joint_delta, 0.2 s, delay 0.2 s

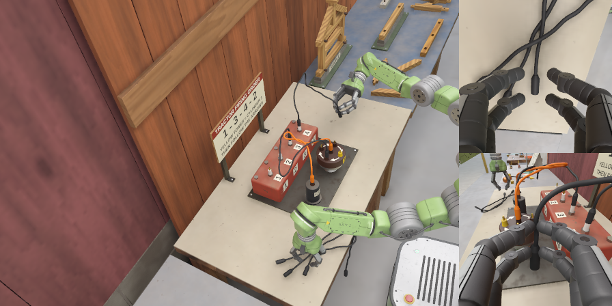R joints 34 12 60 19 127 -139 49, 568 -250 182, 25 93 -27, 97 -26 0, 1, tips 19 -7 148, 18 9 148, -18 11 146, -18 -12 146. L joints 23 5 51 54 56 -142 29, 520 382 55, 0 0 -100, -100 6 0, 26, tips 19 21 147, 18 -21 147, -18 -21 147, -18 21 147. Torso joints 689. Base. Camera 271 1082 1423, 38 -57 -73, -90 -39 -16

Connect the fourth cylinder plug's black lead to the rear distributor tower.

R417666312414625449433499t500530480i500457469m500464475r500537476 L500494519485498503497501t500501500i500500500m500500500r500500500 T497 B500500500
